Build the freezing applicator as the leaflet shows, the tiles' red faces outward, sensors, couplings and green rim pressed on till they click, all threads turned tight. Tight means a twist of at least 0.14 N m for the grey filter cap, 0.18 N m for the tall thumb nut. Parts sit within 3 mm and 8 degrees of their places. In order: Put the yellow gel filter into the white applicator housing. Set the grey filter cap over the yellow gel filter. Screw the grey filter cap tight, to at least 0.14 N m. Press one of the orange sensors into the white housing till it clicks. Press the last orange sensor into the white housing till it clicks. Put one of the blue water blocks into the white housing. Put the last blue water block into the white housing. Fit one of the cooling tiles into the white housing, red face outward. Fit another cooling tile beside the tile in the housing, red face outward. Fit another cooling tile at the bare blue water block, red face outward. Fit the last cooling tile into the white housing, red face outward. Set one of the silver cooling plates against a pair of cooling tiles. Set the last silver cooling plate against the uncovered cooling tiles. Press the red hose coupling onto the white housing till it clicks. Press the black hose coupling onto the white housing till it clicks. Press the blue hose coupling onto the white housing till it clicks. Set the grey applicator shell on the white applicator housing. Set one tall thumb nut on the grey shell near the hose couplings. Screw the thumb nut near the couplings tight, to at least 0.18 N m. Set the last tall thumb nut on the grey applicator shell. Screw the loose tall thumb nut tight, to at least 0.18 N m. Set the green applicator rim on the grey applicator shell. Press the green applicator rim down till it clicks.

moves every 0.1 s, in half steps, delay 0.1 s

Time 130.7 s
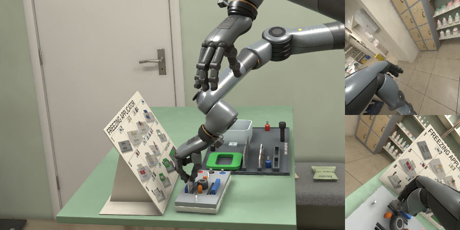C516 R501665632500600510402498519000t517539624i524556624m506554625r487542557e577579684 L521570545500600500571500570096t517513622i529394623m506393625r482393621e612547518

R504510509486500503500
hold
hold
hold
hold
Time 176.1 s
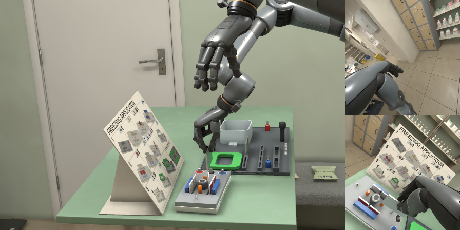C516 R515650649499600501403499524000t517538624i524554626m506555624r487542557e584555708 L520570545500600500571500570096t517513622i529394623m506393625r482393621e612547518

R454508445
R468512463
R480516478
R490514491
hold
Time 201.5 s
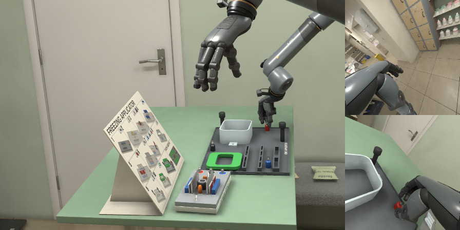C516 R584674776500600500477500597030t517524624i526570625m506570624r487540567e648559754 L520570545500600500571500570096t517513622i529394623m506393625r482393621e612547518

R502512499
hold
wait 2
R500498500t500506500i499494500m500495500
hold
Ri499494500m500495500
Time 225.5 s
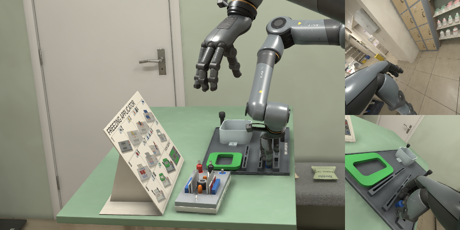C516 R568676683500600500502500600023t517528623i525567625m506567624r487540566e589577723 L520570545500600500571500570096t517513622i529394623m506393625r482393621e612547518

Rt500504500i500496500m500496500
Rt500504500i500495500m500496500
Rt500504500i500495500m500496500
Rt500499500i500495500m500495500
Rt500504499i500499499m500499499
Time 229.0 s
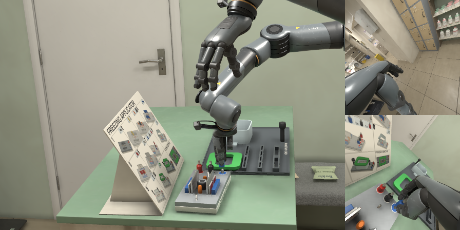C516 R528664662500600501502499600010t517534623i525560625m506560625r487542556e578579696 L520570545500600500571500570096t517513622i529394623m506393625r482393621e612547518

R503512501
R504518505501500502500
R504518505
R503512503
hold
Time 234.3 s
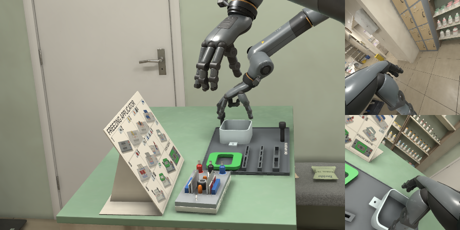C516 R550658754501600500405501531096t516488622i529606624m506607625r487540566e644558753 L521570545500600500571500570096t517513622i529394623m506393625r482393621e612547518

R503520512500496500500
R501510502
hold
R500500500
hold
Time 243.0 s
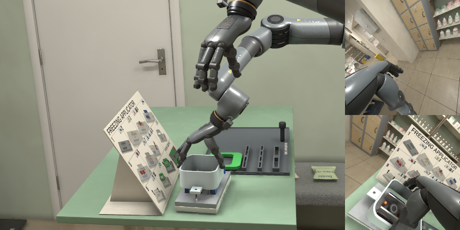C516 R511657635500600500404500528096t517483620i530611621m506610624r482610620e578571697 L520570545500600500571500570096t517513622i529394623m506393625r482393621e612547518

hold
hold
Rt498512502i500490503m500492501
hold
R503498501
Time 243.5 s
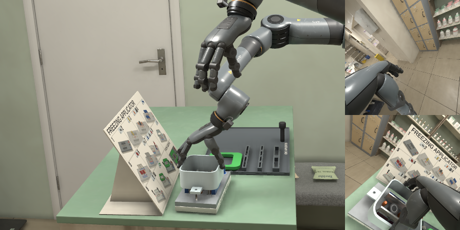C516 R511657635500600500404500528096t517484620i530611621m506610624r482610620e578571697 L520570545500600500571500570096t517513622i529394623m506393625r482393621e612547518

hold
Rt498510502i500489503r500493502
hold
hold
R500504500
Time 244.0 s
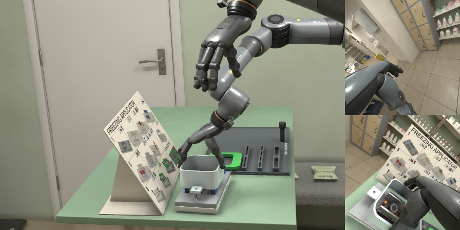C516 R511657636500600500404500528096t517484620i530610620m506610623r482610620e579571697 L520570545500600500571500570096t517513622i529394623m506393625r482393621e612547518

R500510500i500490504r500494502
R500514500i500490504m500491502
R500514500i500490504
R501510502i500489503
Ri500489503
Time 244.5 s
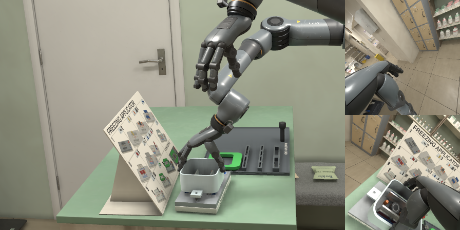C516 R511660635500600500404500528096t517484620i530611621m506610624r482610620e578572696 L520570545500600500571500570096t517513622i529394623m506393625r482393621e612547518

Ri500490503
hold
hold
R500504500i500490503
R500512500i500490503
R502516499i500490503r500494502
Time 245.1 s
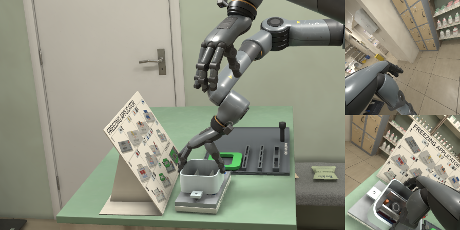C516 R511661636500600500404500528096t517484620i530610621m506610624r482610620e578573696 L520570545500600500571500570096t517513622i529394623m506393625r482393621e612547518

R502514499i500490503r500494502
R500508500i500490503r500494502
Ri500490503
Ri500490503
R502500499i500490503r500493502
Rt498510502i500490503r500493502
Ri500490503
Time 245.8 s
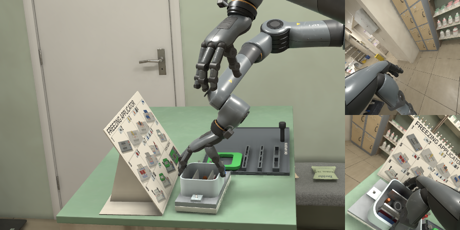C516 R511664636500600500404500528096t517484620i530610621m506610624r482610620e578575695 L520570545500600500571500570096t517513622i529394623m506393625r482393621e612547518

Rt499505501i500495502m500496501r500497501
Rt500501500i500500501m500500501r500501500
Rt500499499i500501499m500501499
Rt500498499i500501499m500501499r500501499
Rt500498498i500501498m500502498r500502499
Rt500497498i500502498m500503498r500503498
Rt500492497i501507495m500509494r499508494
Rt500493498i501506496r499507494
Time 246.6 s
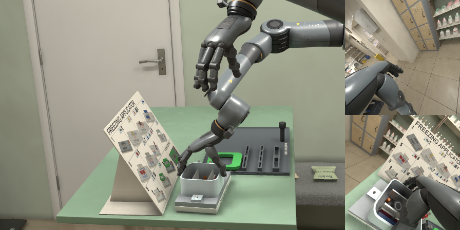C516 R511664636500600500404500528096t517480617i530613618m506613622r481613619e578575695 L520570545500600500571500570096t517513622i529394623m506393625r482393621e612547518

Ri500503499m500505496
Ri500501500
hold
hold
R500488500
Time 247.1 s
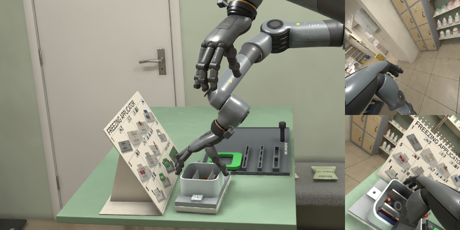C516 R511664636500600500404500528096t517474616i531619615m506620617r481620613e578575696 L520570545500600500571500570096t517513622i529394623m506393625r482393621e612547518

R500468500
R500456500
R501454502
R501462502
R500466500
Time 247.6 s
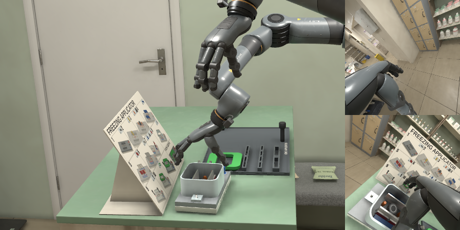C516 R511655636499600500404500528096t517474616i531619615m506620616r481620613e579570697 L520570545500600500571500570096t517513622i529394623m506393625r482393621e612547518

R500476500
hold
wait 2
Ri500499501
Rt500503502i500497503m500498502r501491503
Rt500507504i499492506m500494504r504458503
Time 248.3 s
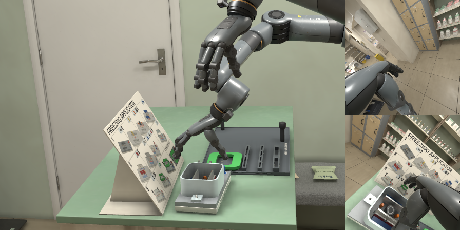C516 R511651636500600500404500528096t517474616i530619616m506620617r481620613e579568698 L520570545500600500571500570096t517513622i529394623m506393625r482393621e612547518

Rt500511505i499489506m500490506r506428479
Rt500510504i499490505m500489506r505436454
hold
hold
Rr500499493
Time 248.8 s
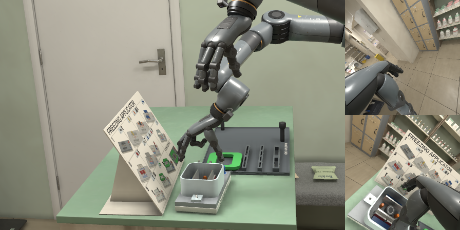C516 R511651636500600500404500528096t517487622i529607623m506608624r487541573e579568698 L520570545500600500571500570096t517513622i529394623m506393625r482393621e612547518

Rr500500495
hold
R502496504t500510502i499492501m500496500
R505486524500502500500t500516502i499487501m500491500e507478517
R510478550500504500500t500517501i499486500m500488500e513472538
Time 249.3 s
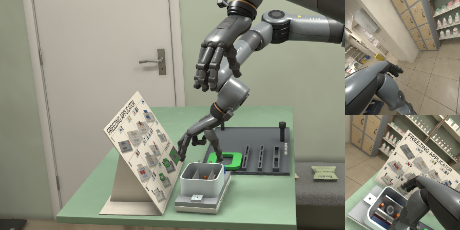C516 R511650636500600500404500528094t517492623i529601624m506605624r487540567e579567699 L520570545500600500571500570096t517513622i529394623m506393625r482393621e612547518

R515480578500508500500t500513500i499487500m500488500
R519488600500510500500t500512500i499487500m500488500
R521494608500512500500t500511500i499486500m500488500
R521498608502512499500t500510500i499495500m500488500
R520500606501510497500t500505500i500495500m500488500
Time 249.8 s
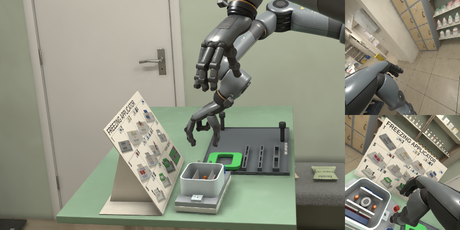C516 R516647660499600500407499536051t517514623i526579624m506585624r487540567e586561715 L520570545500600500571500570096t517513622i529394623m506393625r482393621e612547518

R520500606499510498500t499503500m500495500
R522500608500510500500t499498500i500500501
R522500608502510499500t500504500i500498500m500499500r500500499
R520500606502512499500t500501500m500498500
R520500606500512500500t500505499i500496499m500497499
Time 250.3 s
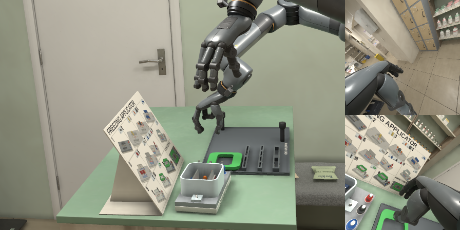C516 R521647689499600500411499545042t517518624i526576625m506577624r487540567e599558732 L520570545500600500571500570096t517513622i529394623m506393625r482393621e612547518

R520500606500510500500t501512498i499493499m500494499r500500497
R522500606499510498500t500499500i500501500m500499500r500500501
R522500606499512498500m500501501r500500501e554494532
R521500608500512500500e552492526
R520498606502510499500
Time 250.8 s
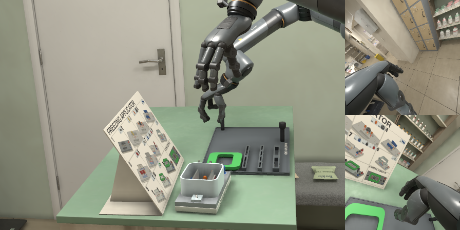C516 R527647718500600500416500554038t517520623i526575624m506574624r487540566e615557744 L520570545500600500571500570096t517513622i529394623m506393625r482393621e612547518

R522498606502510499500
R522500606500512500500
R520500606500512500500
R520500606500510500500
R520500606500510500500
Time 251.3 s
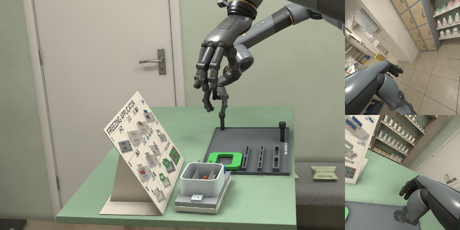C516 R532647746500600500422500562040t517519623i526575624m506575625r487540566e627558750 L520570545500600500571500570096t517513622i529394623m506393625r482393621e612547518

R522502606500510500500
R522502606501512502500
R521508604501512502500
R519516598500510500500
R517526584500508500500
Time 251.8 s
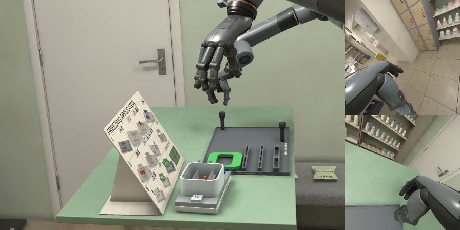C516 R538648775500600500428500570040t517519623i526575624m506575625r487540566e634559752 L520570545500600500571500570096t517513622i529394623m506393625r482393621e612547518

R512534562502506499500e484508498
R506538536
R502532514501502502500
R502522504
hold
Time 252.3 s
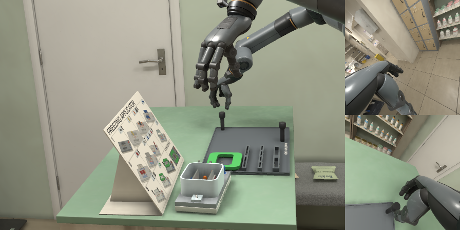C516 R540657787500600500431500572040t517519623i526575624m506575625r487540566e631562752 L520570545500600500571500570096t517513622i529394623m506393625r482393621e612547518

R502502499
R502500499
hold
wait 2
R500502500
R500518500
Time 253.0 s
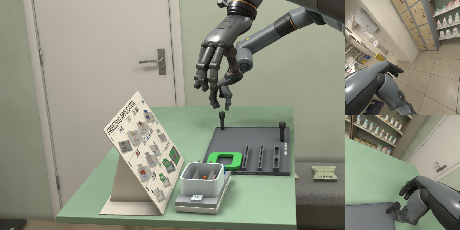C516 R540657787500600500431500572040t517519623i526575624m506575625r487540566e630563752 L520570545500600500571500570096t517513622i529394623m506393625r482393621e612547518

R500532500
R500534500
R500526500
R500516500
hold
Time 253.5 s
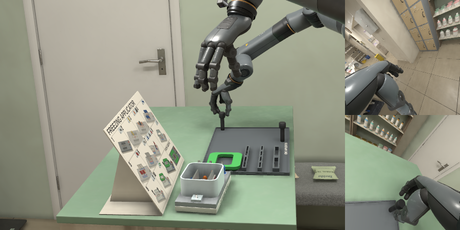C516 R540664787500600500431500572040t517519623i526575624m506575625r487540566e627565751 L520570545500600500571500570096t517513622i529394623m506393625r482393621e612547518

hold
hold
Rt500503500i500498500m500497500
Rt500505500i500496500m500495500
Rm500495500
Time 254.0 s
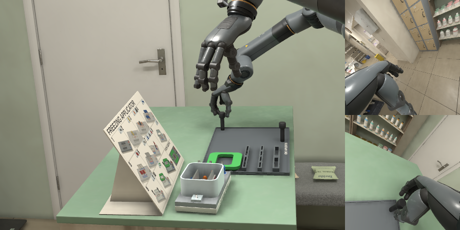C516 R540664787500600500431500572037t517520623i526574624m506573625r487540566e627566751 L520570545500600500571500570096t517513622i529394623m506393625r482393621e612547518

Rt500504500i500496500m500495500
Rt500503500i500496500m500495500
Rt500503500i500496500m500495500
Rt500503500i500496500m500495500
Rt500504500i500496500m500495500
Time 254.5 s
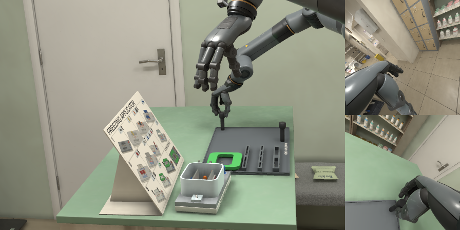C516 R540664787500600500431500572024t517526623i525568624m506565625r487540566e627565751 L520570545500600500571500570096t517513622i529394623m506393625r482393621e612547518

Rt500499500i500496500m500499500
Ri500496500
Ri500496500
Ri500496500
Rt500502500i500501500m500499500
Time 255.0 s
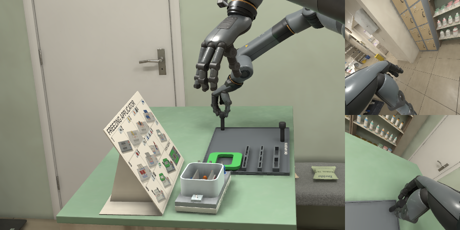C516 R540664787500600500431500572022t517524624i525562625m506564625r487540566e627565751 L520570545500600500571500570096t517513622i529394623m506393625r482393621e612547518

Rt501508499i500499500m500496499r500500499
Rt501511498i500497499m500495498r500500497
Ri500495499m500495498
Rt500511497i500494498m500494497r500500497
Rt501512497i499493498m500493497r500500497
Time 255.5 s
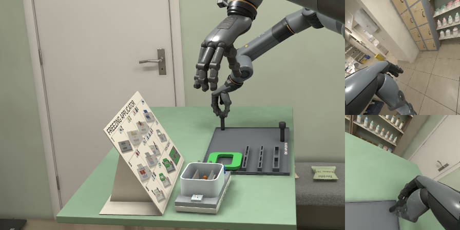C516 R540664787500600500431500572019t517527623i525562625m506563625r487540564e627565751 L520570545500600500571500570096t517513622i529394623m506393625r482393621e612547518

Rr500500497
Rr500500497
Rr500500497
R500498500
R500490500r500501498
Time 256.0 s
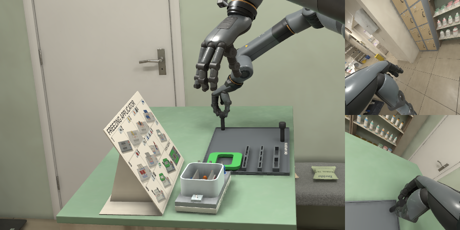C516 R540664787500600500431500572018t517527623i525562625m506562624r487541559e627566751 L520570545500600500571500570096t517513622i529394623m506393625r482393621e612547518

R499478498
R500456494500498500500
R498434486500496500500r500501499
R496424463500492500500
R489424437500486500500t501513497r500501499
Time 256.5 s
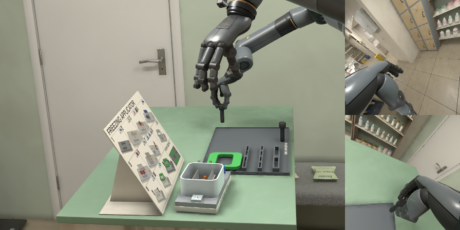C516 R539653784500600500430500571018t517527623i525562625m506562624r487542557e631562752 L520570545500600500571500570096t517513622i529394623m506393625r482393621e612547518

R485442415500482500500t501515496i499493497m500493497
R484464403499478498500t502517495i499492497m500492497
R481482395499476498500t502518494m500491496
R481492395499476498500
R482498393500474500500
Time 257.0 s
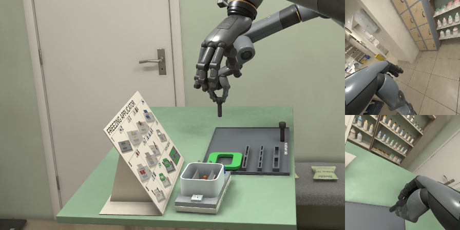C516 R535642760500600501417499556018t517528623i525561624m506563624r486543556e637558752 L520570545500600500571500570096t517513622i529394623m506393625r482393621e612547518

R482500393498474501500e475494493
R483500395497476499500
R482498393500476500500
R482500393500476500500
R482500393500476500500
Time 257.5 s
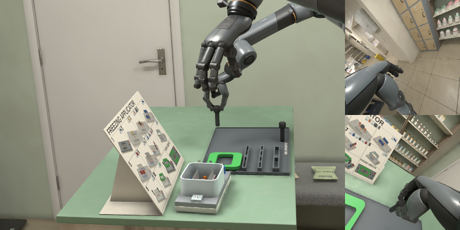C516 R531642731499600500407499536018t517528623i525562624m506562624r486543556e630557750 L520570545500600500571500570096t517513622i529394623m506393625r482393621e612547518

R483500395497476499500
R483500395498474501500e452494478
R483500395500474500500e449494476
R482498393500476500500
R482500393500476500500
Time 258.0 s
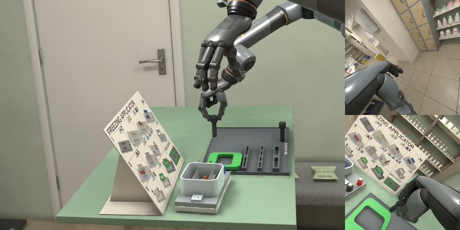C516 R526642703500600500401500513018t517528623i525562624m506562624r486543556e618556746 L520570545500600500571500570096t517513622i529394623m506393625r482393621e612547518

R482500393500476500500
R483500395498476501500
R483502395498476501500
R484506397498476501500e443504450
R485512400500476500500e447506450
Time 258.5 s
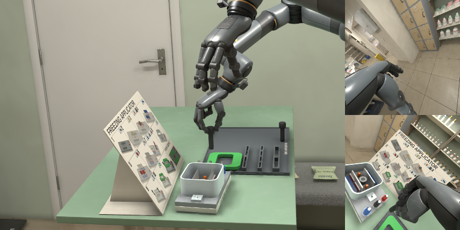C516 R521643674500600500400500491018t517528623i525562624m506562624r486543556e603558736 L520570545500600500571500570096t517513622i529394623m506393625r482393621e612547518

R487520415501480502500
R490528433499484503500
R492530460498490501500
R497530482
R500520496
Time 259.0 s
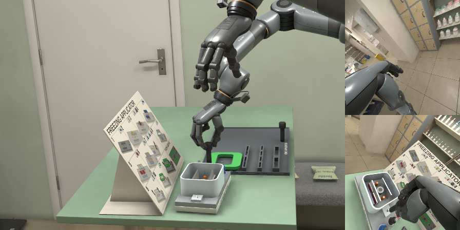C516 R518649656500600500403500476018t517528623i525562624m506563624r486543556e592562725 L520570545500600500571500570096t517513622i529394623m506393625r482393621e612547518

R502508499
hold
hold
hold
hold
R498506501
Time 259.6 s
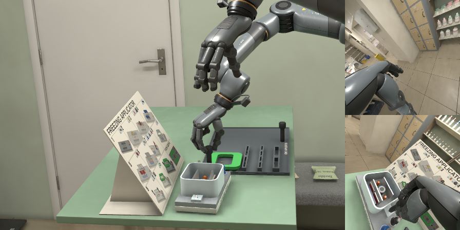C516 R518651655500600499403500476018t517528623i525562624m506562624r486543556e591563724 L520570545500600500571500570096t517513622i529394623m506393625r482393621e612547518

R496512500501500502500
R494516500
R496516502
R498510501
hold
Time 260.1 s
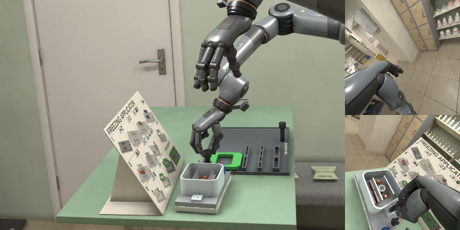C516 R517655656499600500403499476018t517528623i525562624m506563624r486543556e590565723 L520570545500600500571500570096t517513622i529394623m506393625r482393621e612547518

hold
hold
R500502500
R502506499500506500500
R502506499500540500500e492516490
R500504500500578500500
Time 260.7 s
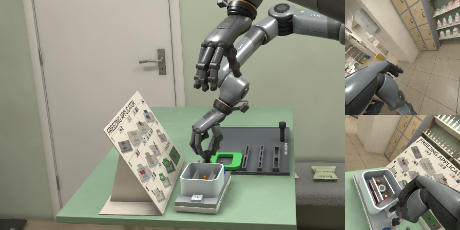C516 R517655656499600500402499481018t517528623i525562624m506563624r486543556e590565723 L520570545500600500571500570096t517513622i529394623m506393625r482393621e612547518

R498504501500602500500t502517496i499491497
R498502501500612500500
R498502501502616499500
R498502501502608499500
R500498500503568501500
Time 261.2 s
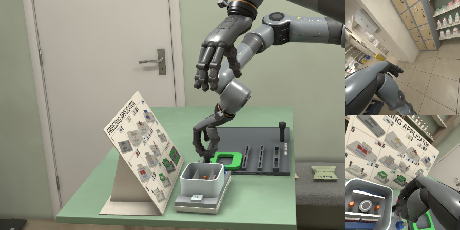C516 R516655656499600500429499570018t516528623i525561624m506563624r486543556e582571708 L521570545500600500571500570096t517513622i529394623m506393625r482393621e612547518

R502494499503526501500
R500494500
R500494500500500500500
hold
hold
R502496499500500500500t503513497i499493498m500493498
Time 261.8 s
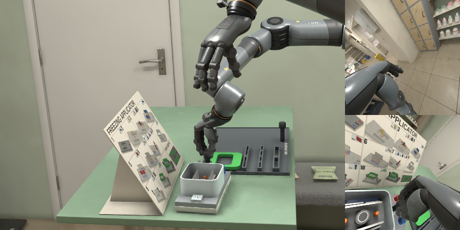C516 R516655656499600501444499583018t516528623i525561624m506563624r486543556e579573701 L520570545500600500571500570096t517513622i529394623m506393625r482393621e612547518

R504500498t501504499i500498499m500498499
R504500498499494498500t500499500i500501500m500501500
R504500498499482498500t500499500i500501500
R502498499500450500500t500498500i500501500m500501500
R503498501500416500500t500497500i500501500m500502500
R504498500500400500500t500494500i501506500m500506499r500499502
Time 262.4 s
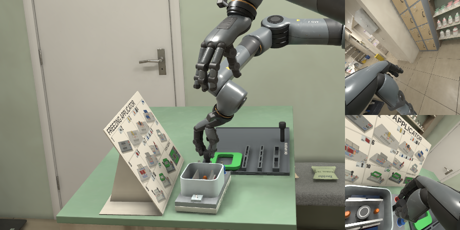C516 R516655656500600500430499571022t516526623i525564625m506565625r486543556e581571705 L520570545500600500571500570096t517513622i529394623m506393625r482393621e612547518

R505500502500396500500t500492500i501510500m500510499r500499505
R505500502499396498500t500494500i501509500m500508500r500498506
R503502503499402498500t500497500r500498506e532492552
R492500501498436501500m500501500r500499505
R481496501
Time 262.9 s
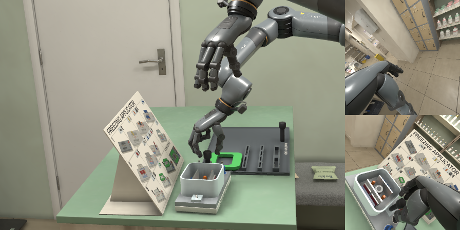C516 R518655656501600501401501486040t516518623i526574625m506575625r487540563e589567723 L520570545500600500571500570096t517513622i529394623m506393625r482393621e612547518

R482498499r500500502
R485500495
hold
Rt501503500
hold
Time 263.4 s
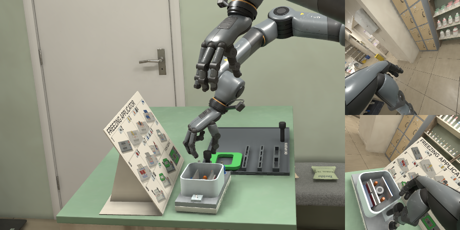C516 R514654655500600501403500476044t516515624i526575625m506575624r487540566e589568723 L521570545500600500571500570096t517513622i529394623m506393625r482393621e612547518

Rt502505500
hold
R496500495t501506500
R494502492t501507500
R495502487
